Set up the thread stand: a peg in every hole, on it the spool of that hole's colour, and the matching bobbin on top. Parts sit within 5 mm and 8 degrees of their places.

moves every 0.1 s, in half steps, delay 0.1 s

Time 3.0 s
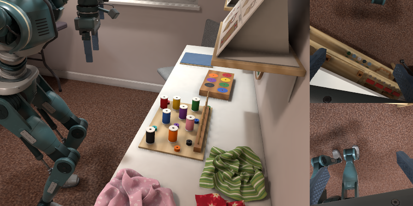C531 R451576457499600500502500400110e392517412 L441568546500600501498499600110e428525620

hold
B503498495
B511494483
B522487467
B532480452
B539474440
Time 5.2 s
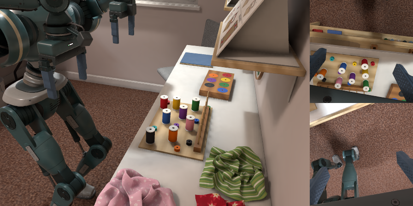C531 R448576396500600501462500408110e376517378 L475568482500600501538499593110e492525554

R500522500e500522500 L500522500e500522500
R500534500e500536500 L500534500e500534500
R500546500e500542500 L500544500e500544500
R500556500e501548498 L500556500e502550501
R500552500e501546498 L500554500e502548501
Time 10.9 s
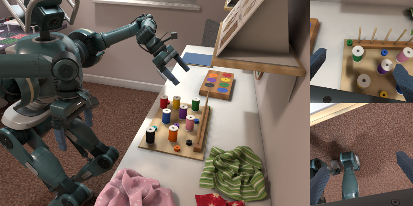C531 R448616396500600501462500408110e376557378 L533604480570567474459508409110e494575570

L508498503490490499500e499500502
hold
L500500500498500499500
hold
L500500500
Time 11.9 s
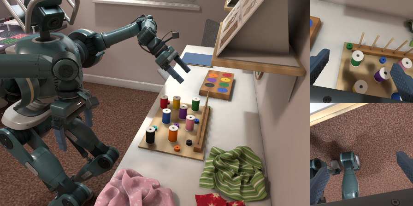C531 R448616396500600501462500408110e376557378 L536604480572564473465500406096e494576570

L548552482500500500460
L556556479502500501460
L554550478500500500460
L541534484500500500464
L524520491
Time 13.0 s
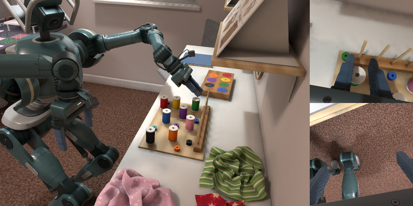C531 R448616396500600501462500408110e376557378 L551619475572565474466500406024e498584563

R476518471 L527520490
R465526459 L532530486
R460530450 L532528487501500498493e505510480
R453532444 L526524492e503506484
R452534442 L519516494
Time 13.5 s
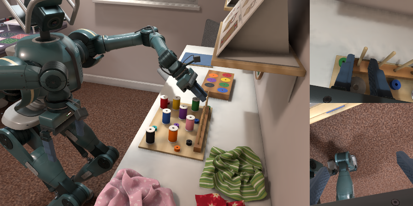C531 R442621388500600501462501408110e368565374 L557625472572565474466501406020e499587560

R452534444 L510510495
R455532447 L505504497500500500483
R462526456
R470522463
R482512477
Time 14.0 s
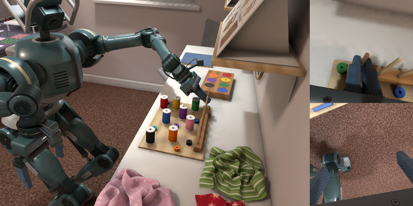C531 R430630374500600501462501407110e357589370 L560627471572564474466501406004e499588558

hold
hold
hold
L500488500
L500474500
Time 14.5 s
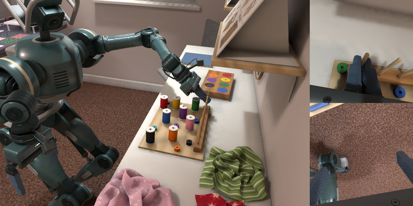C531 R428631372500600501462501407110e356595370 L560627471572564474466501406004e499588558

L500460500
L503452505
L511448525
L521452549
L531466576
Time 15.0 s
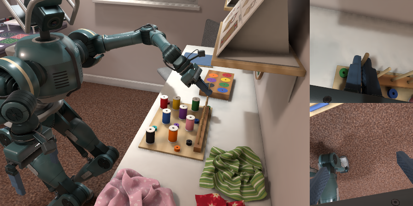C531 R428631372500600501462501407110e356595370 L561617473572564474466501406004e498584560

L540482594
L545496604e482508572
L545504604e479508569
L545506604e479514563
L545508604e480514554
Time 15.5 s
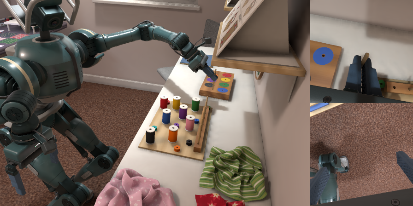C531 R428631372500600501462501407110e356595370 L571612497572564474466501406004e494585577

L547510605e480512548
L547508605
L548508603
L550508603
L551506604
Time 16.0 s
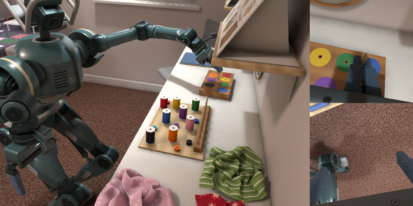C531 R428631372500600501462501407110e356595370 L584614525572564474465500406004e489589590

L551510604
L551510598
L554512590
L547512562
L535512535
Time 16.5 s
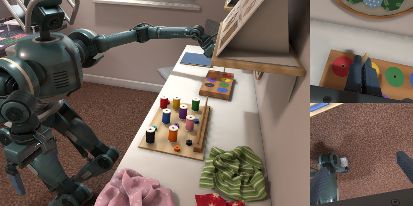C531 R428631372500600501462501407110e356595370 L598617551572564473465500406004e488592591

L517506512
L505502504
hold
hold
L501500496
L502502494
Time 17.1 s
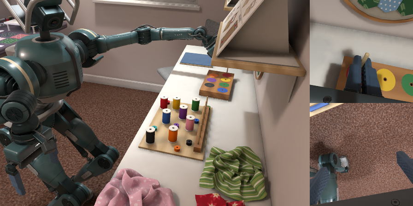C531 R428631372500600501462501407110e356595370 L602619555572564474465500406004e490593588

L502506494
L501510496
L501512498
L500514500
L499520502
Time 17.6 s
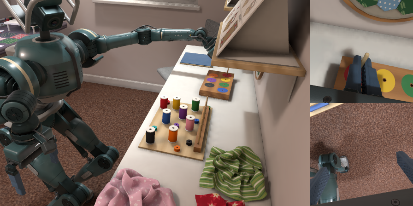C531 R428631372500600501462501407110e356595370 L603620554572564474465500406004e490594588

L500524500
L500524500
L500516500
L500510500
hold
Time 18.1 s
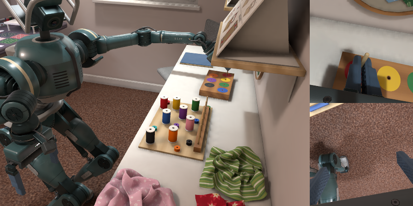C531 R428631372500600501462501407110e356595370 L603626554572564474465500406004e490596588

hold
hold
L500500500500500500513
hold
hold
hold
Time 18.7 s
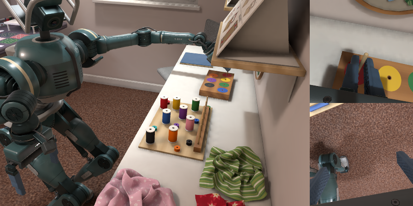C531 R428631372500600501462501407110e356595370 L603626554572564474465500406014e490596588

hold
hold
L490488503
L479472506
L461450510
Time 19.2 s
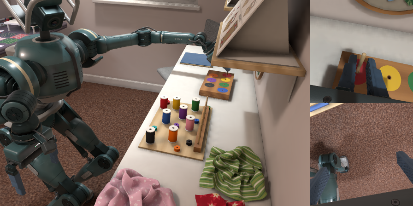C531 R428631372499600501462501407110e356595370 L602625554572564474465500406017e490596589

L447438507
L439440488e464472543
L435450461499500502507e470476532
R500500500 L435468436
L439482418
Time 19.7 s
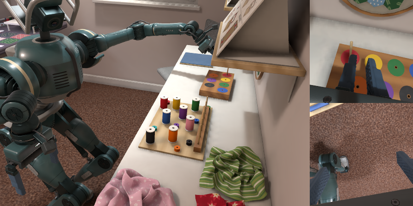C531 R428632372499600501462501407110e356595370 L588611552572564474466500406019e482590599

L445496406
L450504399
L452508399
L456508401
L456508401e525486462
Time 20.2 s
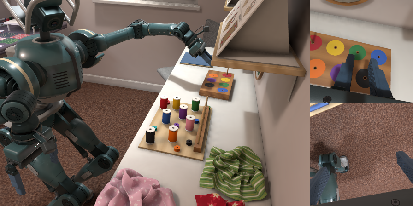C531 R428631372499600501462501407110e356595370 L573610528572564474466501406024e483589597

L456510399500502500500e527484456
L456510399e527484452
L456512401
L456510399
L458510399
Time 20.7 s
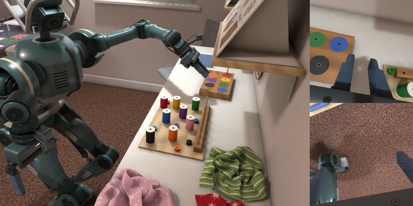C531 R428632372499600501462501407110e356595370 L562612502572564474465501406024e490585585

L458512399
L459512397e522488421
L464516401e519492418
L470518408e514496420
L483520433
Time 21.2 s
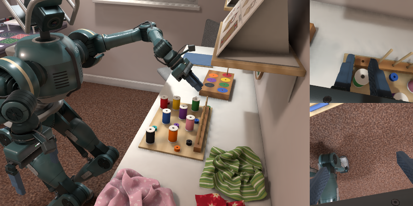C531 R428631372500600501462501407110e356595370 L551615475572564474465501406024e497583564

L493518458498502499500
L500510481
hold
hold
hold
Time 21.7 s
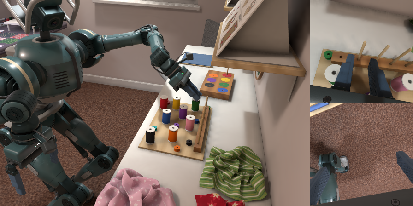C531 R428631372500600501462501407110e356595370 L548619465572564473465500406024e499584555

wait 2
L512512496
L526524492
L533532490
L533530490500500500493
L526526492
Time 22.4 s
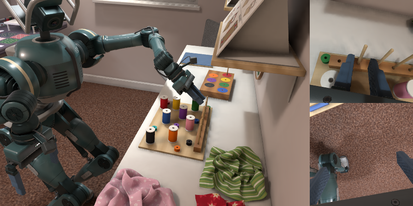C531 R428631372500600501462501407110e356595370 L553623463572564473465500406024e499586553

L520518492
L510508495
hold
L502500501
L502500501500500500483
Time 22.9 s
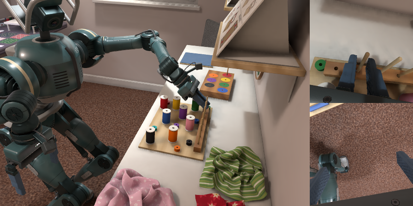C531 R428631372500600501462501407110e356595370 L557627462572564473465500406017e500589550

hold
L500500500
hold
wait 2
L500488500
L500476500
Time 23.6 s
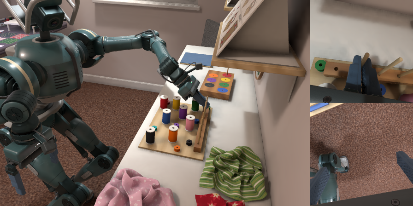C531 R428631372500600501462501407110e356595370 L557627462572564473465500406004e500589550

L500466500
L501464504
L512464521
L521468543
L533480570e493488557
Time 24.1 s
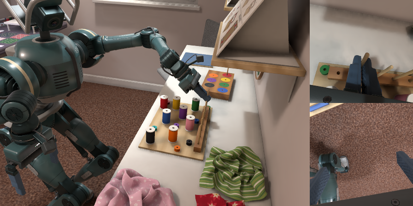C531 R428631372500600501462501407110e356595370 L558619463572564473465500406004e499586552

L542488588
L546494596
L546500596
L546502596
L546502596
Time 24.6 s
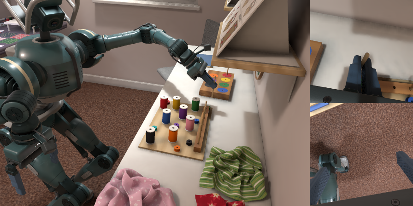C531 R428631372500600501462501407110e356595370 L569616486572564473464500407004e497586569

L545500598
L545500598e480508552
L547500598e480504546
L546502596e483508539
L546504594500498500500e485512531
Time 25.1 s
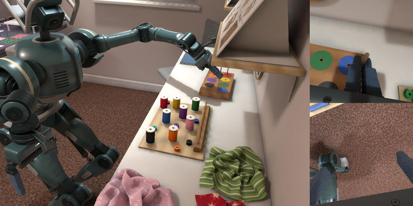C531 R428631372500600501462501407110e356595370 L581616511571564473464500407004e492589583

L546504594e487512525
L548506590e493506515
L548508584
L540510562
L526512534
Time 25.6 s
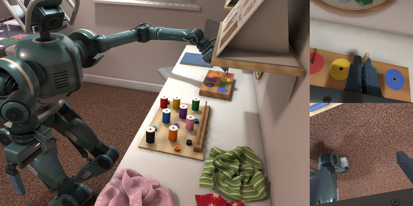C531 R428632372499600501462501407110e356596370 L594618535571564473465499406004e490591588

L514508513501500498500
hold
hold
L498500499
hold
hold
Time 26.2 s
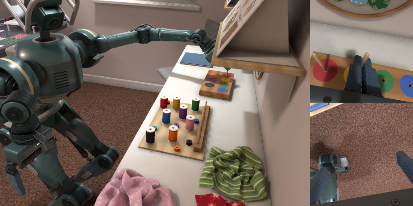C531 R428631372500600501462501407110e356595370 L597619540572564473465500406004e490592588

L499500502
L499502502
L499506502
L499510502
L499512502
L500512500
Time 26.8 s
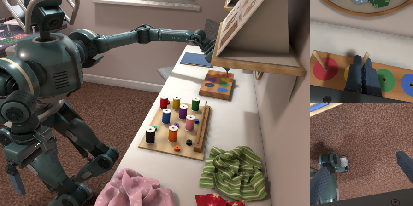C531 R428631372500600501462501407110e356595370 L597620540572564473465500406004e490593588

L500518500
L500524500
L500524500
L498518499
L498510499
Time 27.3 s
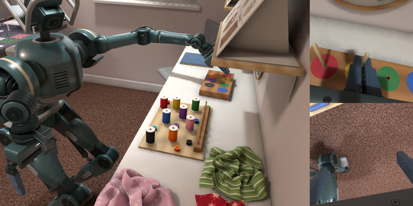C531 R428631372499600501462501407110e356595370 L597625540572564473465500406004e490595589

hold
hold
hold
hold
L500502500499500502513
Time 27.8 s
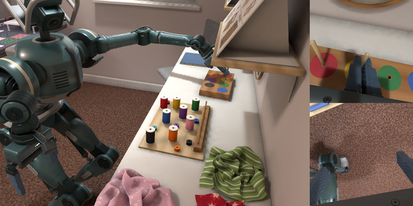C531 R428631372500600501462501407110e356595370 L597626540572563473465500406004e490595589

hold
hold
hold
hold
L500498500
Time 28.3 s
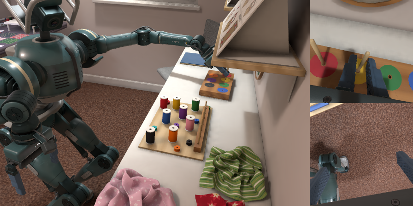C531 R428631372500600501462501407110e356595370 L597627540572564473465499406017e490595589

hold
hold
hold
hold
hold
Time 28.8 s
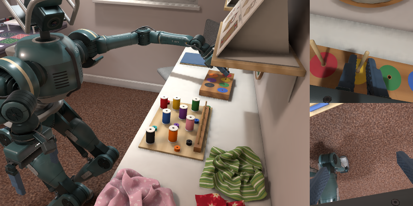C531 R428631372500600501462501407110e356595370 L597626540572564472465499406017e490595589

hold
hold
hold
hold
hold
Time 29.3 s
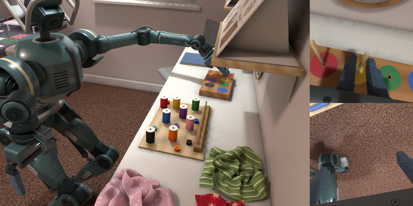C531 R428631372500600501462501407110e356595370 L597626540572564473465499406017e490595589

hold
hold
hold
L497498501
L490488503
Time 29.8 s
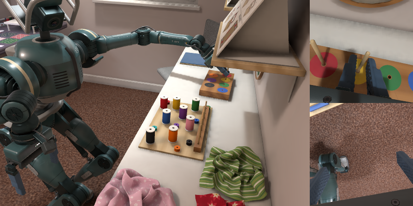C531 R428631372500600501462501407110e356595370 L597626540572564473465499406017e490595589

L478470507
L458446511
L441430507500500500507
L429434485
L427450454
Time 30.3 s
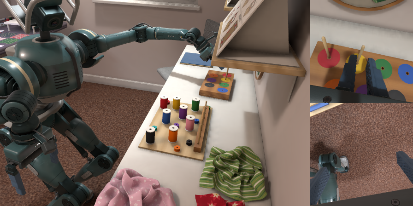C531 R428631372500600501462501407110e356595370 L589616542572564473465499406017e485592596

L430472426
L435490411e506482489
L443502400
L448510398
L451514395
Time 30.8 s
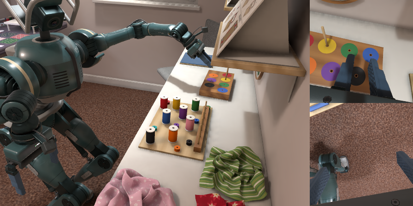C531 R428631372500600501462501407110e356595370 L571609523572564473465500406024e484588596

L452514393
L454512394
L455512396e531484432
L456512394e530482424
L456510392e528488419
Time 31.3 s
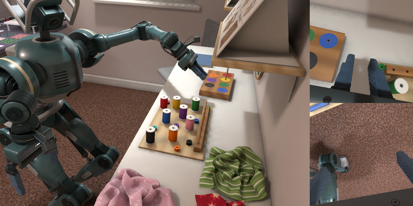C531 R428631372499600501462501407110e356595370 L558613496572564473465500406024e492586581

L460514394e524490411
L461512392
L466512394
L471518399
L484518423
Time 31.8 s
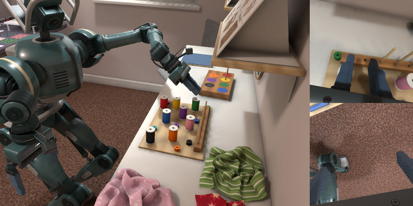C531 R428631372499600501462501407110e356595370 L547616467572564473465500406024e498583557

L495516452
L501508477
L501504492500502500500
hold
hold
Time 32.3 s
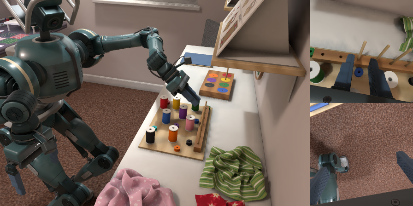C531 R428631372499600501462501407110e356595370 L545619455572564473465500406024e499585546

hold
hold
L514510496
L526522492
L531530489
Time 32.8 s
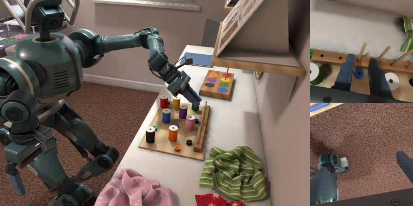C531 R428631372500600501462501407110e356595370 L547621455572564473465500406024e499585545

L531530489500500500493
L527524490
L519518494
L510508495
hold
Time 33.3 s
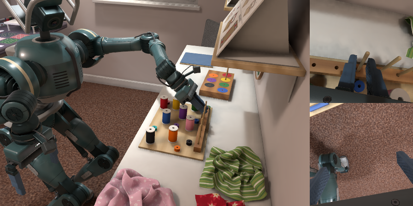C531 R428631372500600501462501407110e356595370 L554627452572564473465500406017e499589542

hold
L500500500500500500483
hold
hold
hold
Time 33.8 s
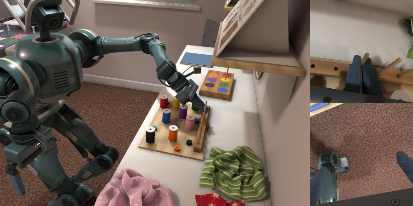C531 R428631372500600501462501407110e356595370 L554627452572564473465500406004e499590541

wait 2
L500488500
L500474500
L502460501e496474499
L503454505
L513452523
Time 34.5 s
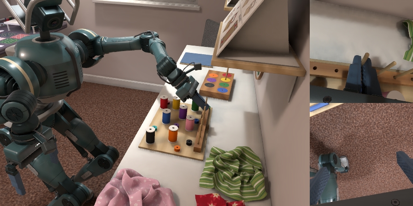C531 R428631372500600501462501407110e356595370 L554622452572564473465500406004e499587541

L524456548
L538472574
L547488592
L552500602
L551506604
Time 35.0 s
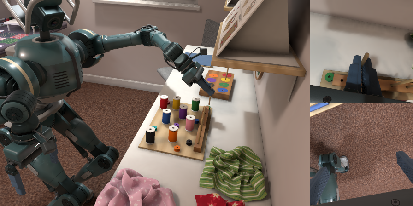C531 R428631372500600501462501407110e356595370 L562613467572564473465500406004e499584553

L550508603e490510575
L546508602e484506573
L544506606
L544504606
L544506608
